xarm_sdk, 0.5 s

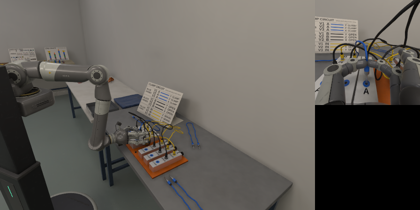R 379 -509 976, 81 -58 -2, -58 -81 1, 0, tips 0 -13 158, 30 95 176, 0 9 161, -30 94 176. Base. Camera -526 -967 1619, 86 32 -41, 36 -93 3
arm.set_servo_cartesian([379.4, -508.5, 975.6, 165.6, -88.6, -21.3])
arm.set_gripper_position(0)
arm.move_thumb(0.0, -13.4, 157.9)
arm.move_index(30.3, 94.7, 176.3)
arm.move_middle(0.0, 8.6, 160.7)
arm.move_ring(-30.3, 94.1, 175.9)
base.move(0.0, 0.0, 0.0)

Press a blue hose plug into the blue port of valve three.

arm.set_servo_cartesian([372.1, -504.2, 971.1, 166.9, -88.6, -22.7])
arm.move_thumb(0.0, 2.2, 147.4)
arm.move_index(30.3, 94.6, 176.4)
arm.move_middle(0.0, -16.2, 141.6)
base.move(0.2, 0.0, 0.0)
